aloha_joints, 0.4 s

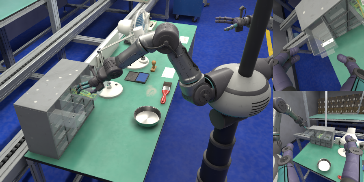R joints 147 80 76 137 -32 -26 71, 229 -86 553, 33 94 -7, 94 -33 3, 83, tips 0 -50 96, 8 49 97, -8 49 97. L joints 163 19 -54 106 -144 6 -173, 263 539 379, 40 58 -71, 25 -82 -52, 59, tips 0 36 89, 8 -35 90, -8 -35 90. Torso joints 418. Camera -590 749 1022, 71 -37 -60, -46 -89 0
[2.846, 0.332, -0.951, 1.845, -2.505, 0.097, -3.016, 0.71, 0.000, 0.036, 0.089, 0.008, -0.035, 0.090, -0.008, -0.035, 0.090, 2.563, 1.402, 1.325, 2.384, -0.567, -0.457, 1.234, 1.00, 0.000, -0.050, 0.096, 0.008, 0.049, 0.097, -0.008, 0.049, 0.097, 0.418]

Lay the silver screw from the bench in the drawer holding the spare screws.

[2.866, 0.317, -0.954, 1.875, -2.508, 0.087, -3.019, 0.72, 0.000, 0.036, 0.089, 0.008, -0.035, 0.090, -0.008, -0.035, 0.090, 2.563, 1.403, 1.325, 2.384, -0.567, -0.457, 1.234, 1.00, 0.000, -0.050, 0.096, 0.008, 0.049, 0.097, -0.008, 0.049, 0.097, 0.418]
